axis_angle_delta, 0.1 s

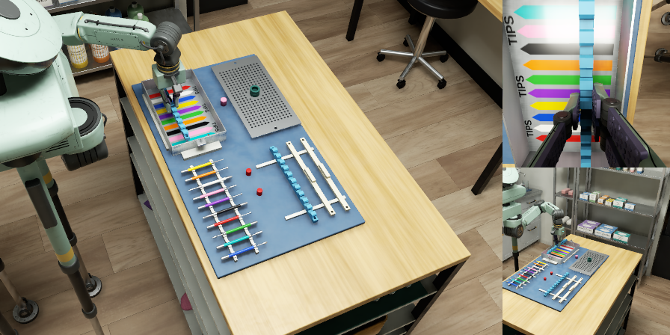R 516 149 77, 1 1 -100, -100 0 -1, 13. Base. Camera 186 -983 1289, 30 54 -79, 91 -41 6

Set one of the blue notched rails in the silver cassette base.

position: 0.1 0.0 -1.1; rotation: -0.73 0.46 0.50 0.1; gripper: 0.0
base: 0.0 0.0 0.0
